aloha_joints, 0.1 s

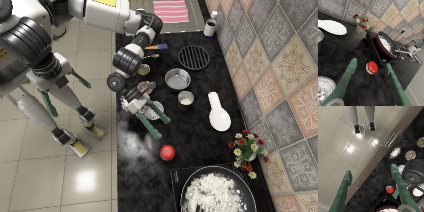R joints 166 -2 -99 97 -73 45 -169, 433 35 1197, 0 0 -100, 0 100 0, 124. L joints 93 38 -64 119 -67 -70 -14, 698 196 1029, 88 -4 -47, 21 -86 47, 90. Torso joints 423. Camera 848 -37 1761, -27 37 -89, 78 62 2
[1.626, 0.665, -1.114, 2.070, -1.165, -1.230, -0.249, 0.73, 2.906, -0.028, -1.727, 1.686, -1.273, 0.787, -2.942, 1.00, 0.423]

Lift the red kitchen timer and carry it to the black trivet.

[1.706, 0.597, -1.342, 2.006, -0.961, -1.392, -0.454, 0.73, 2.905, -0.026, -1.726, 1.687, -1.272, 0.786, -2.942, 1.00, 0.423]
